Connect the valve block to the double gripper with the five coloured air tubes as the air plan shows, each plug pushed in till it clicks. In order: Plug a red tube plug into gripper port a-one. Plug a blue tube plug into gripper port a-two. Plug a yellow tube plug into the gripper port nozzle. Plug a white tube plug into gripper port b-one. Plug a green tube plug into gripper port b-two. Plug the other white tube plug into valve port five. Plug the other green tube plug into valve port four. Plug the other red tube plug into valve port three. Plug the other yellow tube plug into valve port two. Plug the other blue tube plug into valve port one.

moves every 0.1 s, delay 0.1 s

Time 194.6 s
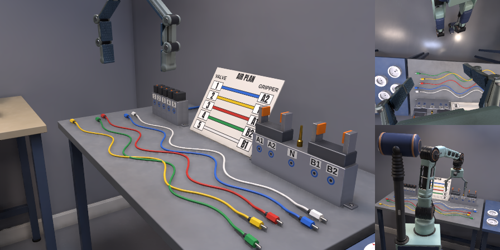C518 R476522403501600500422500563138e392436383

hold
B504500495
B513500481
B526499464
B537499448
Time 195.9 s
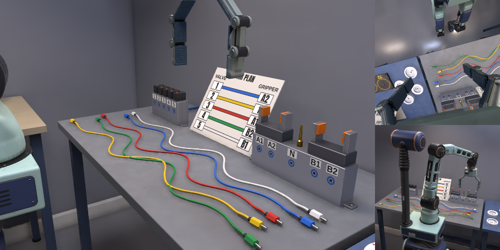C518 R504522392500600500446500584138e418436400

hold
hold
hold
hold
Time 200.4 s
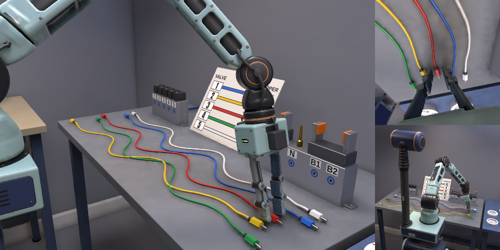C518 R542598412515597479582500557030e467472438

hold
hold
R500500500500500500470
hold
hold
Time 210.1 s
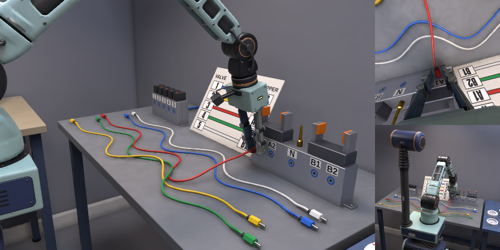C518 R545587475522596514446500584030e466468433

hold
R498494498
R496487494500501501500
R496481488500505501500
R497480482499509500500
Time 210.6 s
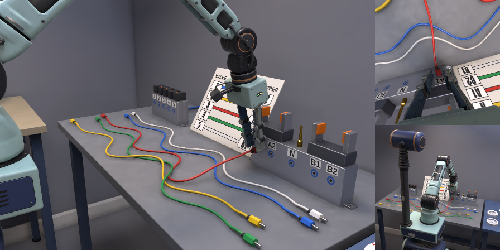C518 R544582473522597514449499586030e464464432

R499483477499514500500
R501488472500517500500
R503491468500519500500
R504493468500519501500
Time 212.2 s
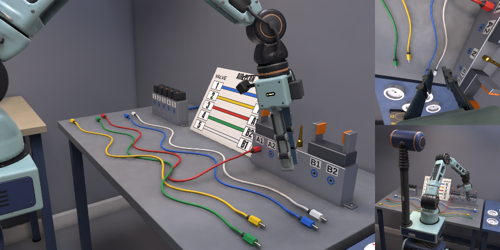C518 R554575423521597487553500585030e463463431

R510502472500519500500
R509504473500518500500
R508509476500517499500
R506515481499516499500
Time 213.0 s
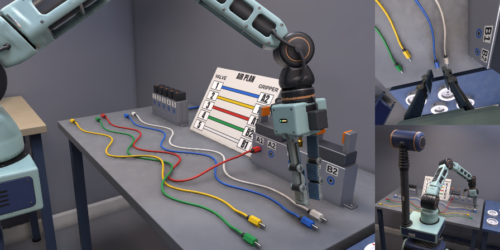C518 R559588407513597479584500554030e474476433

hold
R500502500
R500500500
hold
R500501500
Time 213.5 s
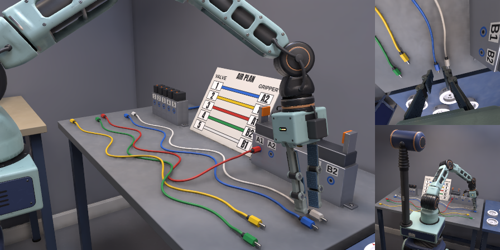C518 R559590407513597478585500553030e474478433

R500504500
R500508499
R500514499
R500517499
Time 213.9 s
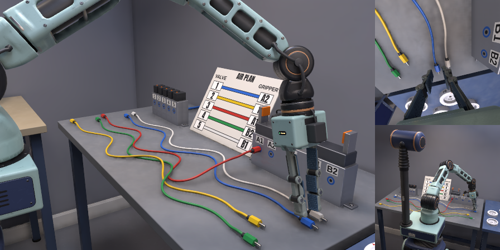C518 R559593407513597478585500553030e476479433

R500515499500499499500
R500511500
R500505500500500500500
hold
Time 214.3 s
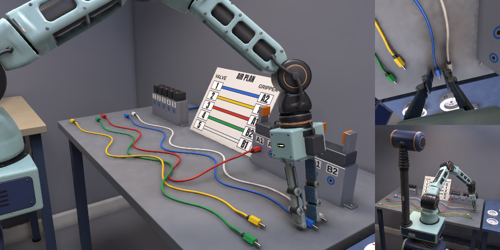C518 R559598407514597478584500554030e477482434

hold
R500500500500500500470
hold
hold
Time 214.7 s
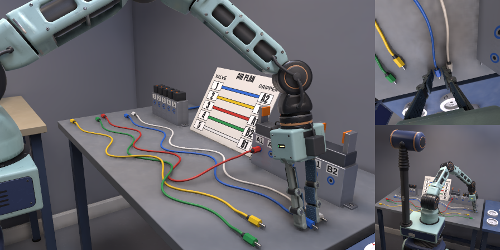C518 R559598407514597478585500553017e477482433

hold
hold
hold
hold
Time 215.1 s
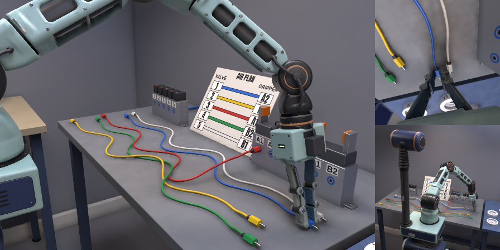C518 R559598407514597478585500553016e477482434

hold
R500495500
R500488501
R499476504500497500500
R498467509500492500500
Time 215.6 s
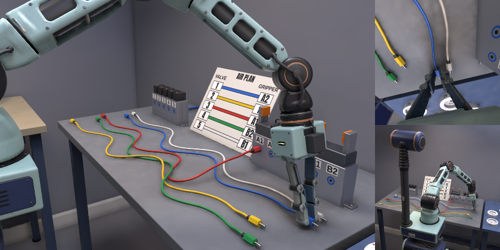C518 R559595407514597478584500554016e475479433

R496463515500487500500
R494463520500484500500
R494464523500482501500
R494466523500482501500
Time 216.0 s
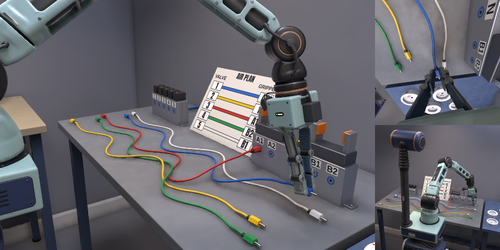C518 R557579414519597482571499570016e466467432

R493471523500482501500
R492477524500481500500
R492484524500481500500
R491488525500481500500
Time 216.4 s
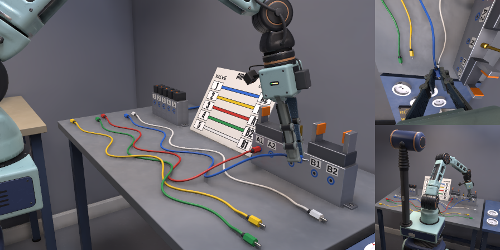C518 R554567424523596487549500587016e459459430

R490492525500482501500
R489495525500482501500
R489498524501481500500
R489499524501481500500
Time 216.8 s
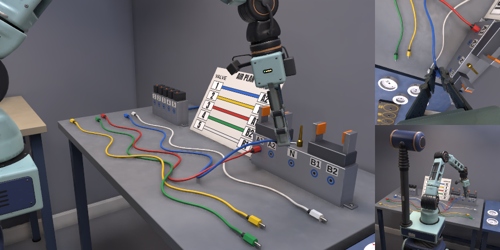C518 R550564435525597494523501597016e455455428

R488500525501482501500
R489501525500482501500
R490506523500482500500
R491510522501482500500
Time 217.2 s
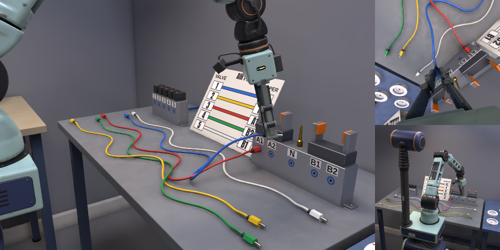C518 R545565446526597501495500600016e453454427

R494516520501481500500
R495522518500481500500
R496528516501482500500
R498531515501482500500
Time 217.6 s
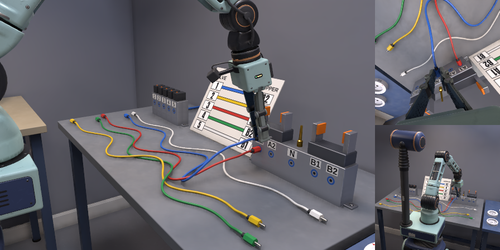C518 R543573455524597508467500595016e458457426

R502529515501484500500
R505527515500487500500
R507519512500492500500
R508510508
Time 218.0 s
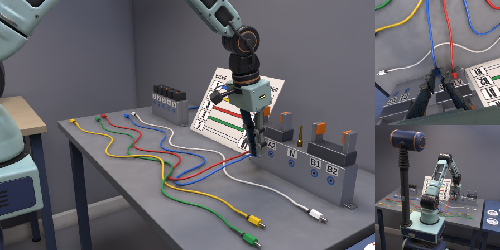C518 R544585461521597513448500585016e466463426

R505504503
R501501501
hold
hold
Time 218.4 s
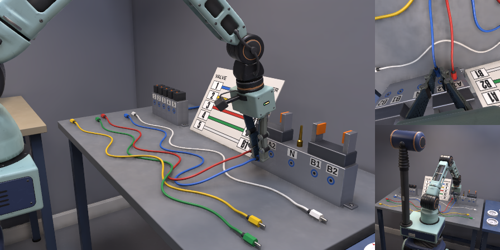C518 R546587462522597514447500585016e467465427

R502500501
R504499503500499500500
R505499504
R505499504
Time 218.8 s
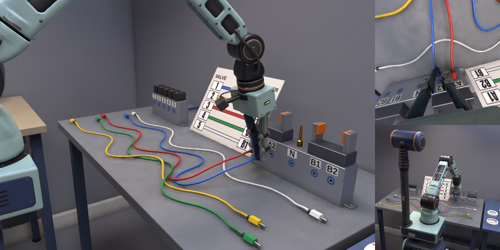C518 R547586463521597514446500584016e467466427

R506500504
R507500504
R505500503
hold
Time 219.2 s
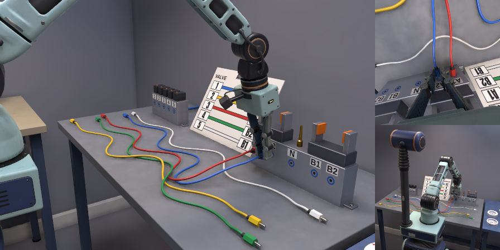C518 R549586465521597513446500584016e469467428

hold
hold
R505500504
R508500506
R509500507
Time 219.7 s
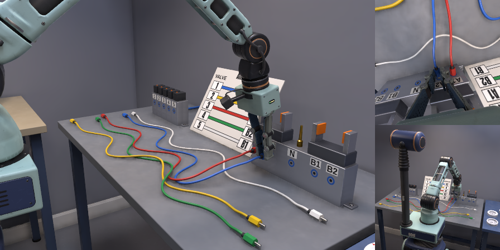C518 R550586465521597514446500584016e469468429

R510500507
R510500507
R510500507
hold
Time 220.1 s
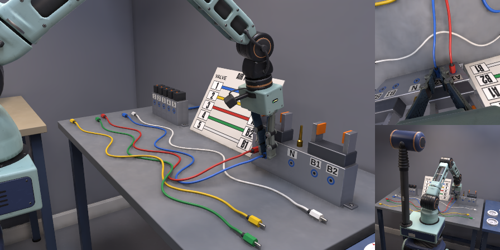C518 R551586466520597513446500584016e470470429

R507500505
R502500502
R497500499
R496500498
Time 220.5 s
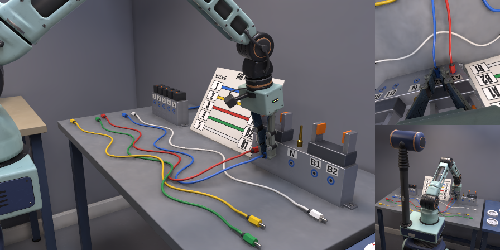C518 R551586466521597513446500584016e469469429

hold
hold
R499499500500500500500
hold
hold
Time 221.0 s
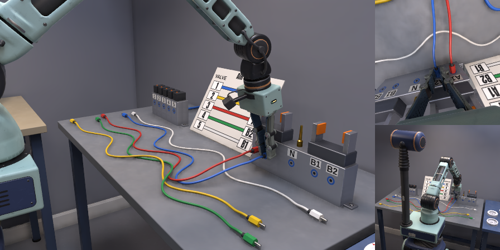C518 R551587466522596514446500584016e469468429

hold
R500500500
hold
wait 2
R500500500500500500514
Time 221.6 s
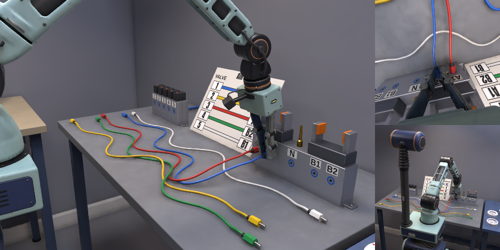C518 R551587466522596514446500584016e469468429

hold
hold
hold
hold
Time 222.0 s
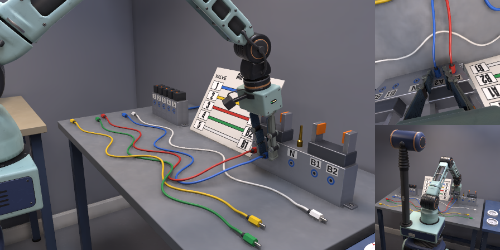C518 R551587466522596514446500584030e469468429

hold
R497494498
R495487496
R494481491500504500500
R494480486499510501500
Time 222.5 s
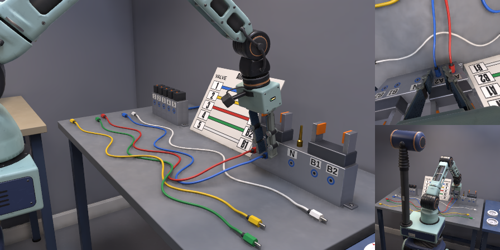C518 R550583465522596514447500585030e466465427

R494482482500514501500
R494486477500517500500
R493491474500519500500
R493494473499519500500
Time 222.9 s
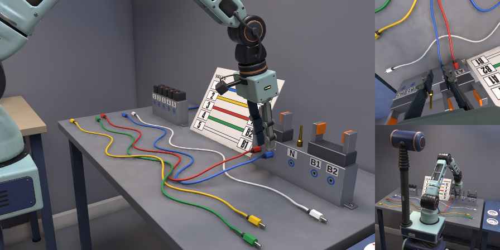C518 R547576456525596509467500594030e460458427

R493497473499519500500
R493498472500519500500
R492500472500519501500
R491500471499519501500
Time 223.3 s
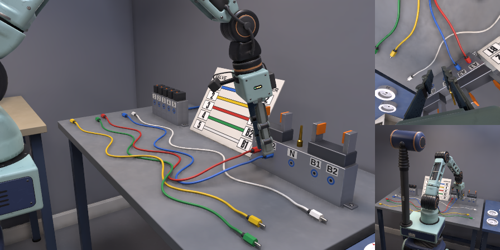C518 R543574444526596502495499600030e455455427

R491501472499519500500
R491501472499520500500
R492501472500519500500
R492501472500519500500
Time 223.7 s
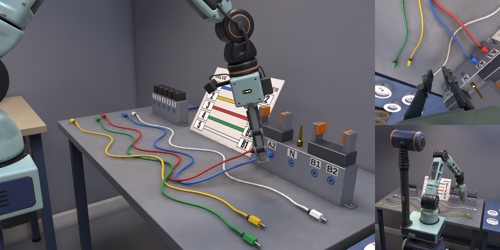C518 R539575432525597494524500597030e452454428

R492500471499519500500
R492501472499519500500
R491502472500519501500
R492504473500518501500
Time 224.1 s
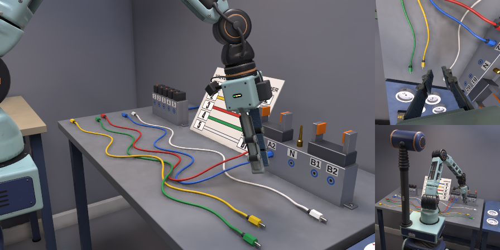C518 R535575419523597487551499586030e451453429

R493509476499517500500
R493515480499516500500
R496524487499514500500
R498529492500511500500
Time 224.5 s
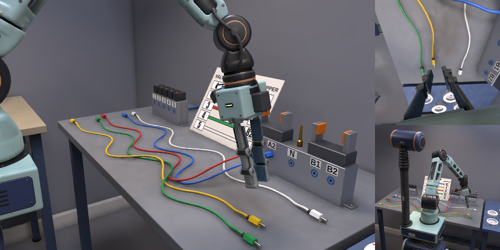C518 R532580410519597482571500571030e454457432

R499525498500507500500
R499517499500504500500
R500508500
hold
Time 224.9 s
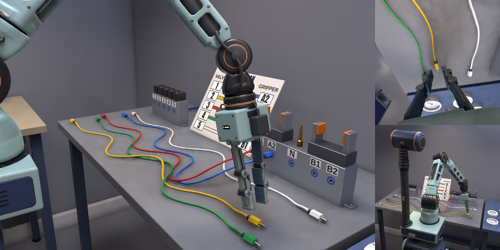C518 R532590409516597480577500563030e458461434

hold
R500504501
R500509501
R501514500500499500500
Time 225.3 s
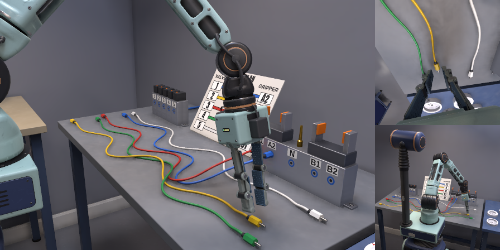C518 R532591409517597480577500564030e459462435

R500517500
R500516500
R500512500
R500505500
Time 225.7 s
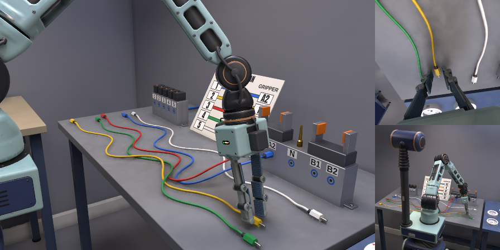C518 R532598409517597480577500564030e463465435

hold
hold
R500500500500500500470
hold
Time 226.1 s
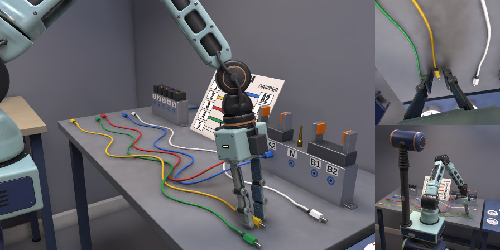C518 R532598409517597480577500564030e463466435

hold
hold
hold
hold
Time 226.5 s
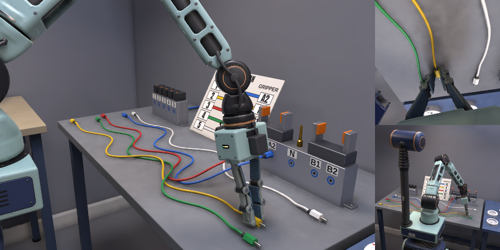C518 R532598409517597480577500564016e463466435

hold
hold
R500495500
R500488501
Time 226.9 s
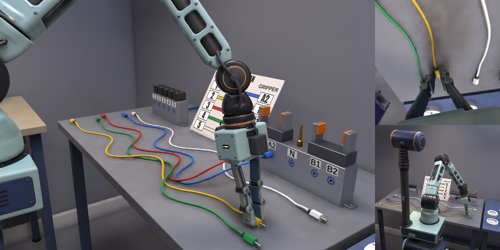C518 R532598409517597480577500564016e463465435

R502478504500496500500
R505472508500491500500
R508472513500487500500
R509476516500484501500
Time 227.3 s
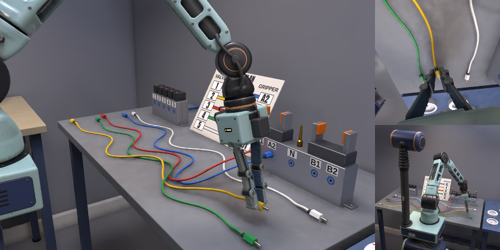C518 R534587412519597483569499573016e457459433

R510479518500482501500
R510482518500481500500
R510485518500481500500
R510489518500482500500
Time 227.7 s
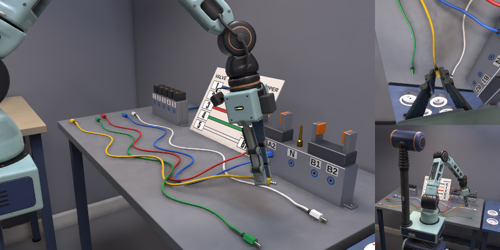C518 R538579420523597488546500589016e455456429

R511492519501482500500
R510495520501482500500
R510497520501481500500
R510498520500481500500
